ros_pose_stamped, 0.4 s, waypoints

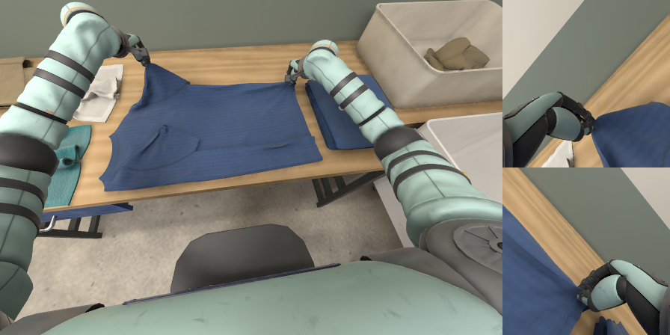R 690 -253 851, 16 1 -99, 99 -1 16, 0, tips 14 38 102, 19 48 105, 6 46 105. L 735 239 927, 20 0 -98, -98 1 -20, 0, tips 13 -42 102, 19 -49 106, 5 -41 102. Base. Head -9 54. Camera 160 -11 1290, 41 -9 -91, -15 -99 3
right_pose: {position: {x: 0.6902, y: -0.2526, z: 0.8506}, orientation: {x: 0.708, y: 0.701, z: 0.057, w: 0.053}}
right_gripper: {position: 0.0000}
right_thumb: {thumb_x: 0.0140, thumb_y: 0.0381, thumb_z: 0.1024}
right_index: {index_x: 0.0189, index_y: 0.0478, index_z: 0.1054}
right_middle: {middle_x: 0.0060, middle_y: 0.0458, middle_z: 0.1046}
left_pose: {position: {x: 0.7352, y: 0.2392, z: 0.9265}, orientation: {x: -0.701, y: 0.707, z: -0.070, w: 0.069}}
left_gripper: {position: 0.0000}
left_thumb: {thumb_x: 0.0128, thumb_y: -0.0419, thumb_z: 0.1019}
left_index: {index_x: 0.0191, index_y: -0.0486, index_z: 0.1056}
left_middle: {middle_x: 0.0045, middle_y: -0.0407, middle_z: 0.1020}
base: {forward: 0.0000, left: 0.0000, turn_left: 0.000}
head: {pan: -0.150, tilt: 0.951}

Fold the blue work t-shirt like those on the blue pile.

right_pose: {position: {x: 0.6874, y: -0.2533, z: 0.8505}, orientation: {x: 0.709, y: 0.701, z: 0.058, w: 0.054}}
right_thumb: {thumb_x: 0.0184, thumb_y: 0.0697, thumb_z: 0.0812}
right_index: {index_x: 0.0162, index_y: 0.0221, index_z: 0.0911}
right_middle: {middle_x: 0.0039, middle_y: 0.0348, middle_z: 0.0986}
left_pose: {position: {x: 0.7256, y: 0.2388, z: 0.9305}, orientation: {x: -0.701, y: 0.707, z: -0.070, w: 0.069}}
left_thumb: {thumb_x: 0.0186, thumb_y: -0.0718, thumb_z: 0.0807}
left_index: {index_x: 0.0159, index_y: -0.0223, index_z: 0.0911}
left_middle: {middle_x: 0.0043, middle_y: -0.0351, middle_z: 0.0988}
base: {forward: -0.0001, left: 0.0000, turn_left: 0.000}
head: {pan: -0.151, tilt: 0.950}
